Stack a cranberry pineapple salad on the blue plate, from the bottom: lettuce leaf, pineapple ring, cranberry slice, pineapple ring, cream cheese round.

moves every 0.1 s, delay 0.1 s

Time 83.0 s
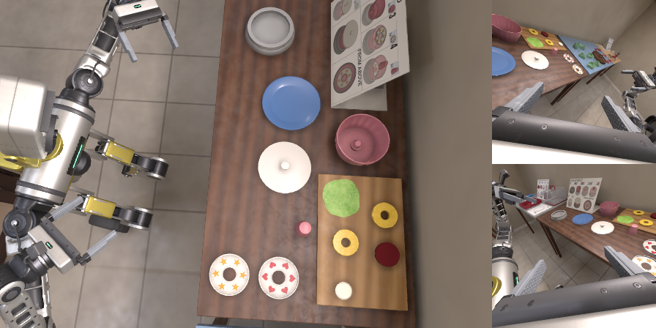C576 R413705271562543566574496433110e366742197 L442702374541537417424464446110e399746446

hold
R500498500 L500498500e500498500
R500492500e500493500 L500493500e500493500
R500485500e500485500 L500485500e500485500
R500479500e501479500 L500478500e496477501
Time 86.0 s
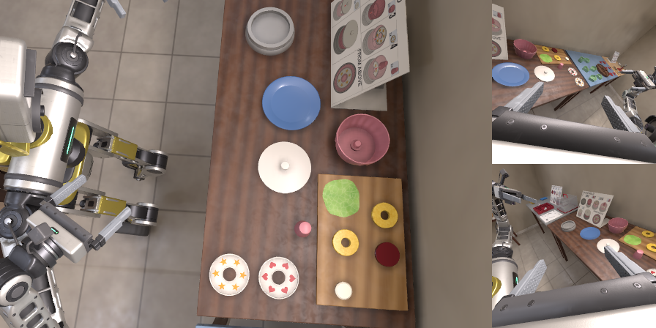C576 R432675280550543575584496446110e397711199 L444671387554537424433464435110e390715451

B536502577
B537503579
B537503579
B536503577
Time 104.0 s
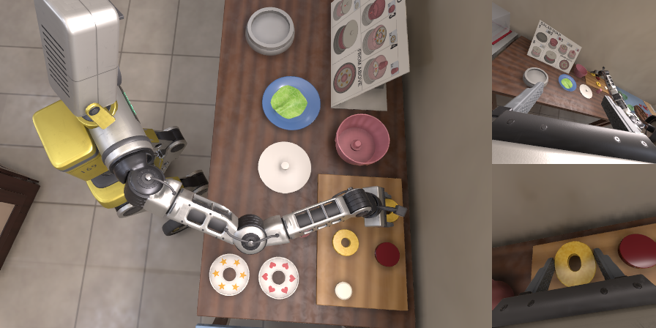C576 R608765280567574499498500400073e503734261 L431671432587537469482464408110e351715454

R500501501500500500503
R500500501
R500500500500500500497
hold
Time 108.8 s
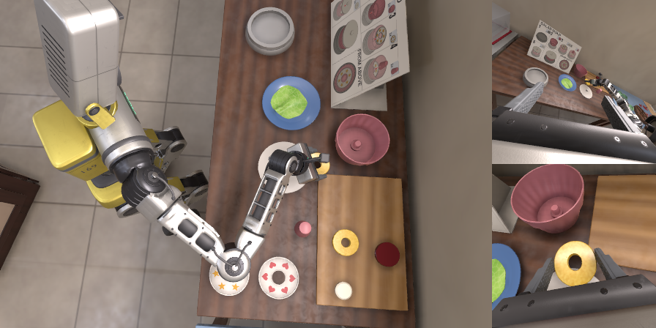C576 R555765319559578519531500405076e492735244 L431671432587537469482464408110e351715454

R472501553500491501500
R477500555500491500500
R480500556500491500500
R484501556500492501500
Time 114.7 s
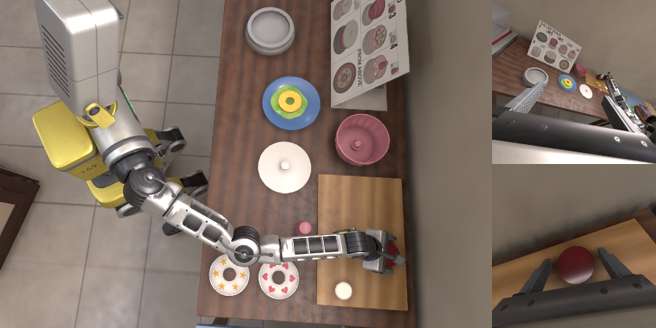C576 R609771247569571487481500402088e499734254 L432671432587537469482464408110e351715454

R500503500
hold
hold
R500500500500500500480
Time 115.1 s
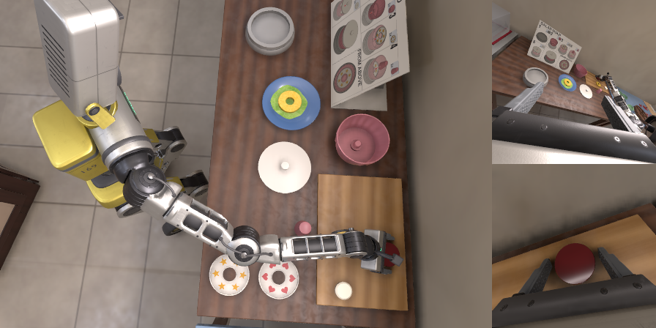C576 R609774247569571487481500402088e499735254 L431671432587537469482464408110e351715454

hold
hold
hold
R500498500
R500490501
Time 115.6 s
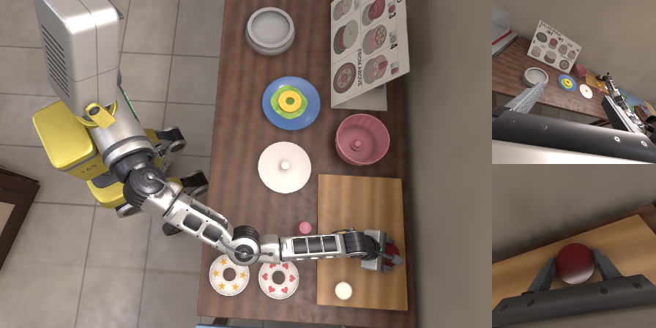C576 R609774247569571487481500402069e499735254 L431671432587537469482464408110e351715454

R499482502
R496478506
R494480510
R496488507
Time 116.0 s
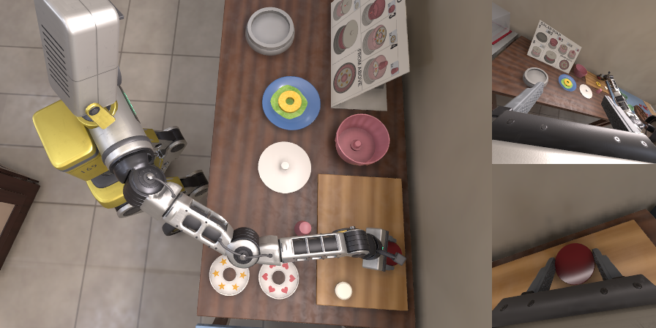C576 R608767248569571487481500402069e498733252 L432671432587537469482464408110e351715454

R499497503
hold
hold
R491499509500498500500
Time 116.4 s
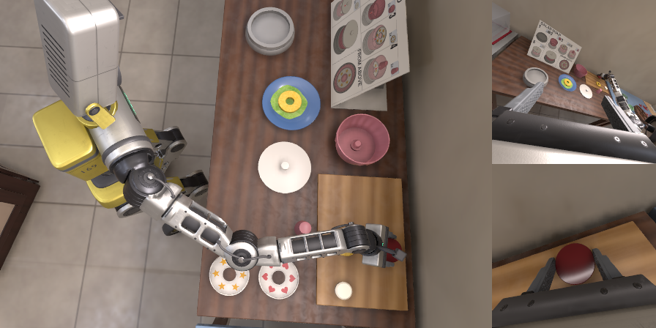C576 R607765250569571487481500402069e498732251 L432671432587537469482464408110e351715454

R482499519500495500500
R472499528500493501500
R466500536500492501500
R463501541500491501500
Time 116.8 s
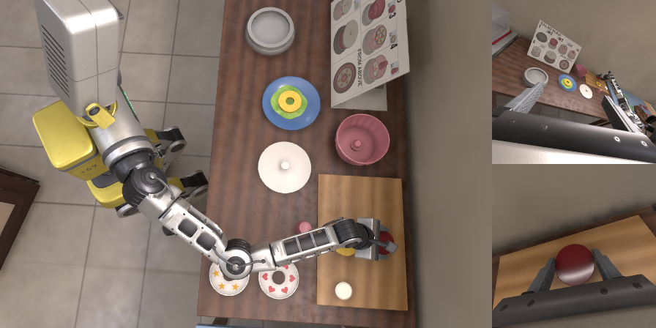C576 R601764257570571491487500401069e493732244 L432671432587537469482464408110e351715454

R462501543500491501500
R463500545500491502500
R464500546500490502500
R466500547500489501500
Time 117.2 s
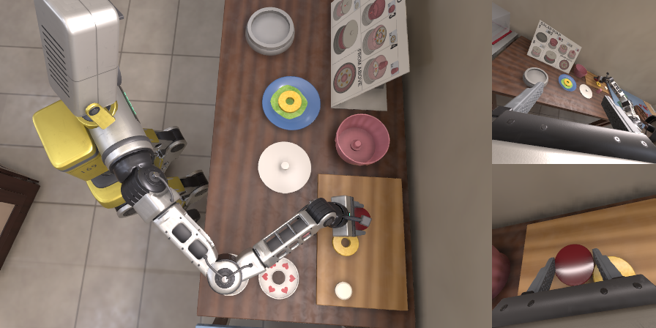C576 R585764276570572500500500400069e486729236 L431671432587537469482464408110e351715454

R467501548500489501500
R468500549500489502500
R469500549500489502500
R471500550500489501500e510509513
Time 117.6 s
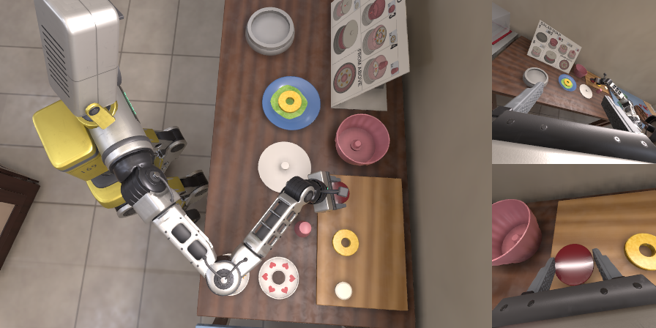C576 R571764296568573510516499401069e486730236 L431671432587537469482464408110e351715454

R472500551500489501500
R474500552500490501500
R475500552500490501500
R476499553500490501500
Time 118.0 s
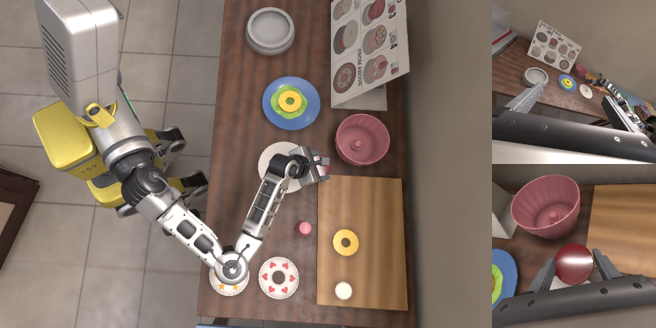C576 R559764318564574520531499405069e491735243 L431671432587537469482464408110e351714454

R477500553500490501500
R479500553500491501500
R480500554500492501500
R482499554500492501500
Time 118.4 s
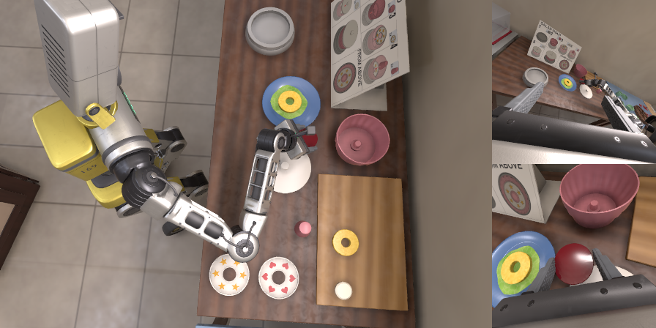C576 R549764340559575529544500410069e498743258 L431671432587537469482464408110e351714454

R484500554500493501500
R486501552500496500500
R487504548500498500500
R490510538
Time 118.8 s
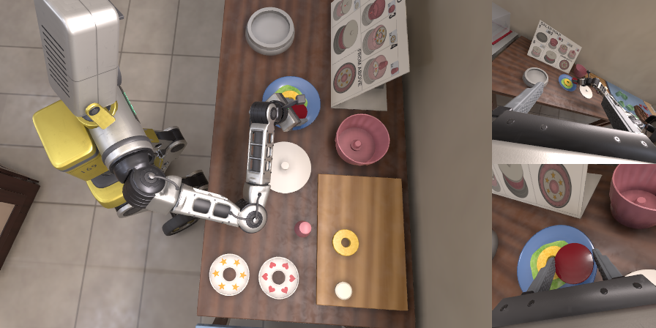C576 R542765363556576534552500415069e502748277 L432671432587537469482464408110e351714454

R494514526
R497515512
R499513503
R500508500
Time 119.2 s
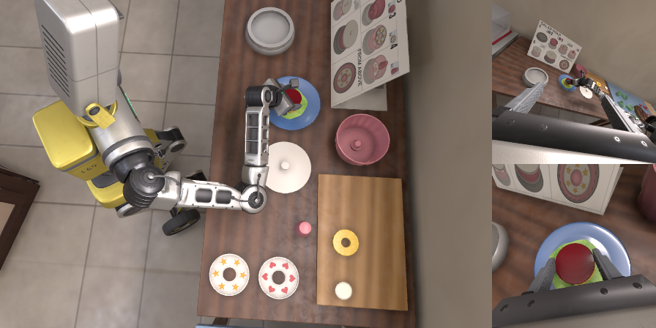C576 R539770375556576534553500415069e502750288 L432671432587537469482464408110e351714454

hold
hold
hold
R500499500500500500527
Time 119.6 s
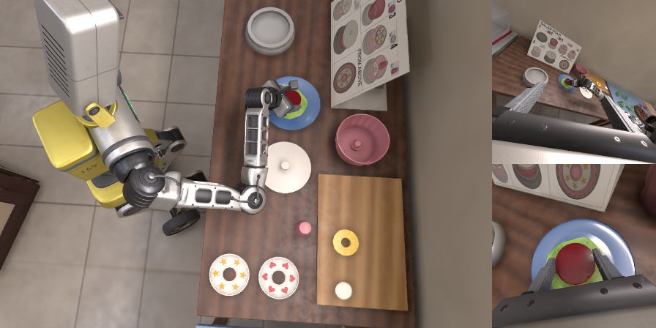C576 R539772375556576534553500415069e502751288 L431671432587537469482464408110e351715454

R500498500
hold
hold
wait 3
R500489500
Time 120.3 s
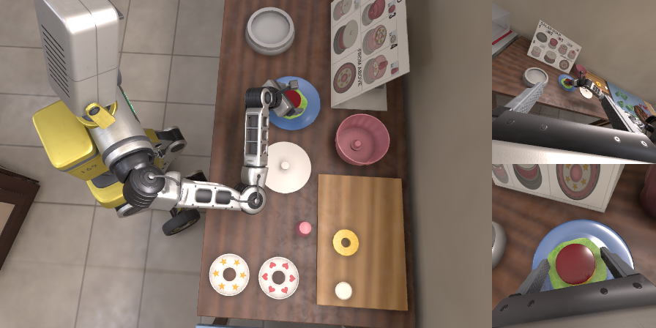C576 R539771375556576534553500415096e502751288 L431671432587537469482464408110e351715454

R501479496
R506476481
R512481464500501500500
R517487452500504500500
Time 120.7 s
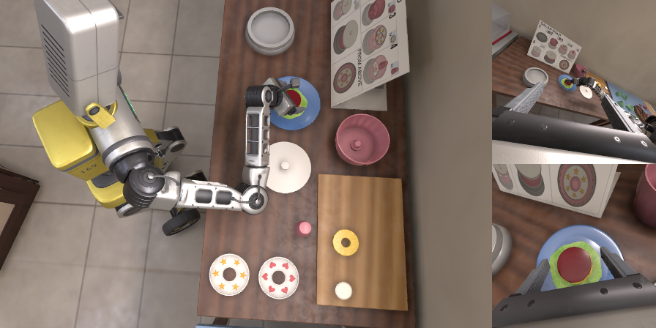C576 R540764372556576534553500415096e503748286 L431671433587537469482464408110e351715454

R518495448500506501500
R518499446500507501500
R519500446500508501500
R519501445499509502500
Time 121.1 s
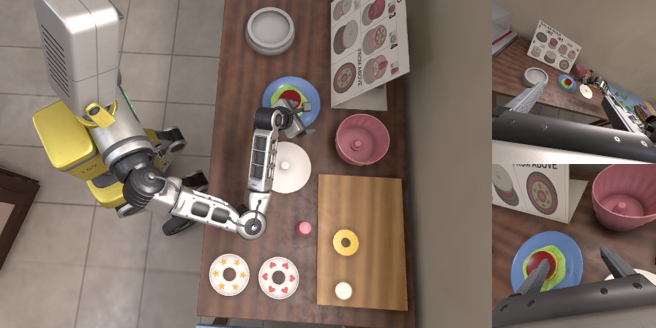C576 R547761350558576531546501411096e501745268 L431671432587537469482464408110e351715454

R519501445499510502500
R518500445499510501500
R518500445500510501500e485481466
R518500445500511501500e485479469
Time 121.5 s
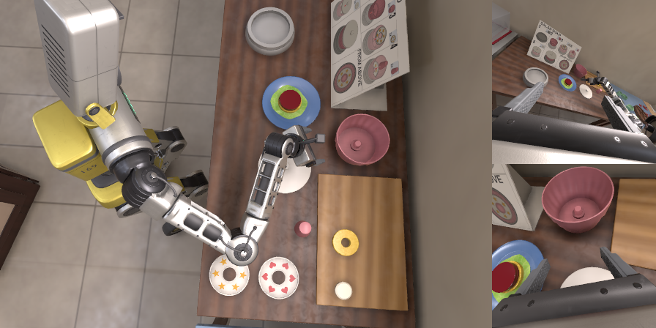C576 R555761327560577522533501406096e496740251 L431671432587537469482464408110e351715454

R519500445499511501500
R518500445499511502500
R518500445500511502500
R518500445500511501500
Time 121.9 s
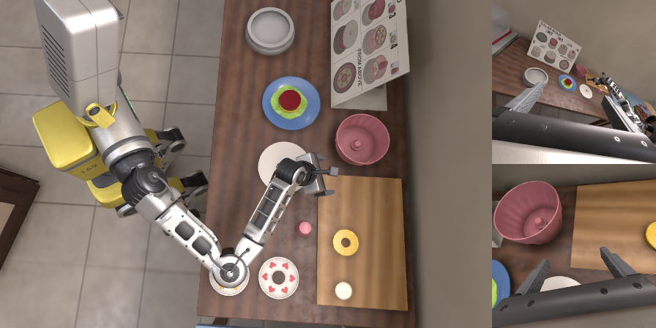C576 R563761303561579512518501402096e489731239 L431671432587537469482464408110e351715454

R518501445499510501500
R518502445499510501500
R517504445499510501500
R516507448500509501500
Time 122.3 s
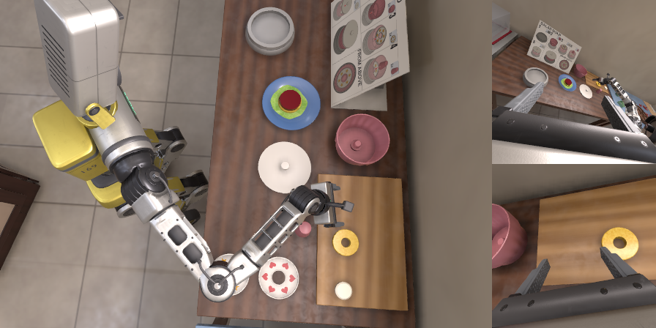C576 R571762280560580502503501400096e483724232 L431671432587537469482464408110e351715454

R515509453500508501500
R512508462499507501500
R509507472499506501500
R505504485500504500500
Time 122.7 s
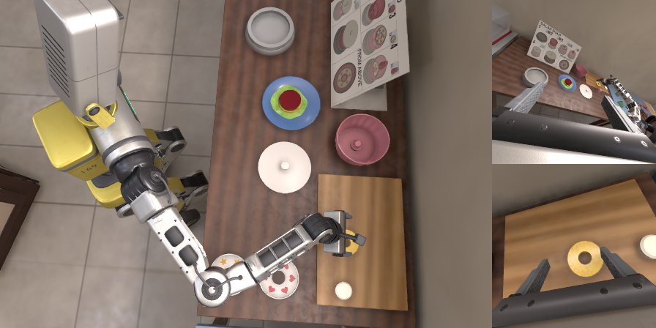C576 R577765260559581495491500400096e480720230 L431671432587537469482464408110e351715454

R501502495500502500500
hold
hold
R500509501
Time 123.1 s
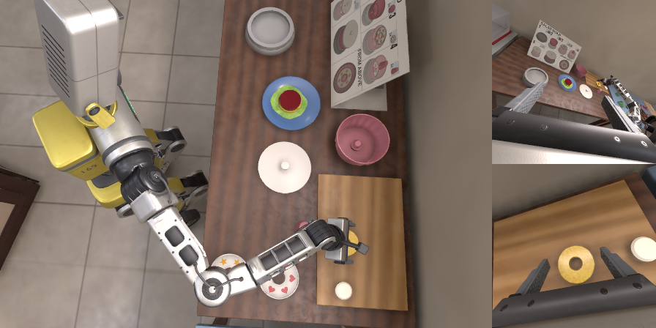C576 R578766256558581492487500401096e481721230 L431671432587537469482464408110e351714454

R500518502
R500520501
R500515500
R499509500
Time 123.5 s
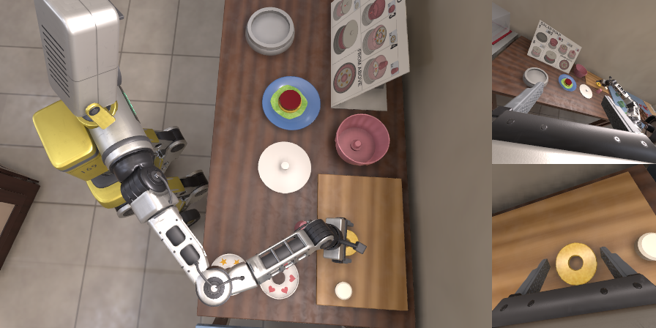C576 R578772256558581492487500401096e481722230 L432671432587537469482464408110e351714454

hold
hold
hold
hold
R500499500500500500480
